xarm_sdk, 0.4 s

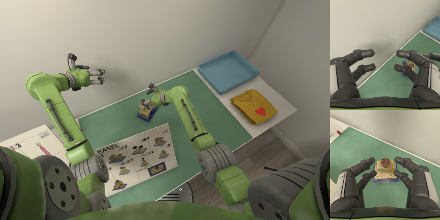R 570 100 168, 37 64 -67, 87 -50 0, 43, tips 19 -29 146, 18 29 146, -18 29 146, -18 -29 147. L 587 323 359, 79 -21 -58, -26 -96 -1, 43, tips 18 30 131, 18 -29 130, -18 -29 131, -18 29 130. Base. Head 0 60. Camera 99 1 866, 50 0 -87, 0 -100 0
right.set_servo_cartesian([570.3, 99.6, 168.2, -179.9, -47.7, 60.0])
right.set_gripper_position(287)
right.move_thumb(18.5, -29.3, 146.2)
right.move_index(18.4, 29.3, 146.4)
right.move_middle(-18.4, 29.1, 146.4)
right.move_ring(-18.4, -29.4, 147.2)
left.set_servo_cartesian([587.4, 322.8, 358.9, -179.2, -54.6, -15.9])
left.set_gripper_position(290)
left.move_thumb(18.4, 29.8, 130.6)
left.move_index(18.4, -29.2, 130.3)
left.move_middle(-18.4, -29.3, 130.7)
left.move_ring(-18.4, 29.1, 130.2)
base.move(0.0, 0.0, 0.0)
head.move(0.1, 60.0)

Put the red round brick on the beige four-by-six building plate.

right.set_servo_cartesian([570.8, 99.6, 168.2, -179.9, -47.8, 60.0])
right.set_gripper_position(288)
right.move_index(18.4, 29.8, 146.3)
right.move_middle(-18.4, 29.0, 146.5)
right.move_ring(-18.4, -29.5, 147.1)
left.set_servo_cartesian([587.8, 323.0, 358.5, -179.1, -54.6, -15.9])
left.set_gripper_position(343)
left.move_thumb(18.4, 34.8, 136.6)
left.move_index(18.4, -35.2, 136.3)
left.move_middle(-18.4, -34.3, 136.7)
left.move_ring(-18.4, 35.1, 136.3)
base.move(0.0, -0.1, 0.0)
